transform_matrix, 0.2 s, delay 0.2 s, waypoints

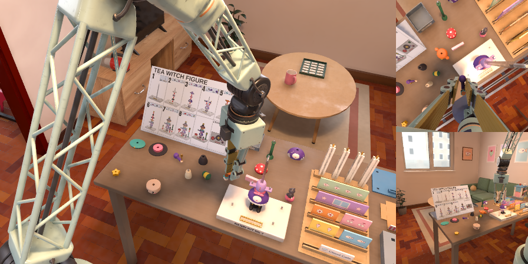R 563 -283 183, 0 2 -100, -69 -73 -2, 22. Camera -125 -415 956, 70 27 -66, 38 -92 3
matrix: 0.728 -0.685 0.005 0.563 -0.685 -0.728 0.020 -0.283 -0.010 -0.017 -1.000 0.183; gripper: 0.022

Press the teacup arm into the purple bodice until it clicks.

matrix: 0.619 -0.786 0.002 0.561 -0.786 -0.619 0.000 -0.329 0.001 -0.002 -1.000 0.194; gripper: 0.017
